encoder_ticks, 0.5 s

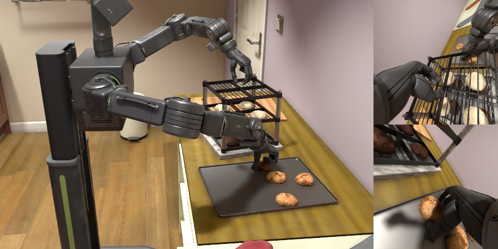R joints 95 43 -116 94 79 -31 20, 581 -145 867, 0 0 -100, 78 62 0, 35, tips 13 6 94, 13 70 92, 6 37 61, -9 34 55, -18 33 50. L joints 114 42 -95 108 86 -65 41, 524 81 1102, 1 -1 -100, -87 49 -1, 20, tips 12 -24 105, 20 -57 105, 6 -56 105, -8 -36 48, -17 -33 46. Torso joints 688. Camera 319 -1362 1551, 0 92 -39, 100 -1 -1
3130,2535,727,3114,2950,1690,2275,35,13,6,94,13,70,92,6,37,61,-9,34,55,-18,33,50,3341,2526,965,3279,3026,1309,2518,20,12,-24,105,20,-57,105,6,-56,105,-8,-36,48,-17,-33,46,688

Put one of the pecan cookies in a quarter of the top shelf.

3158,2546,738,3130,2978,1662,2262,17,13,14,91,14,65,93,6,37,57,-9,34,52,-17,34,47,3399,2764,986,3423,3090,1237,2454,32,12,-18,105,20,-62,105,5,-62,105,-8,-34,55,-17,-33,49,688
